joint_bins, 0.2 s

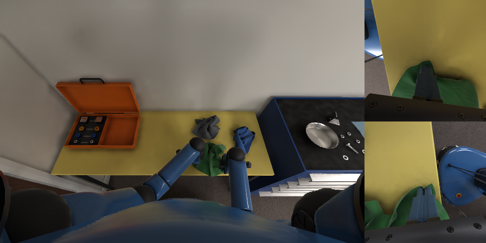R joints 5 -15 104 0 -89 -96, 337 -239 14, 0 0 -100, -100 0 0, 2. L joints -43 10 77 0 -87 -57, 385 -71 15, 0 -1 -100, 98 -18 0, 0. Torso joints 775. Base. Head 0 57. Camera 99 0 887, 54 0 -84, 0 -100 0

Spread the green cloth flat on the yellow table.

128 128 128 128 128 128 0 127 127 138 126 119 129 60 128 128 128 128 128 128
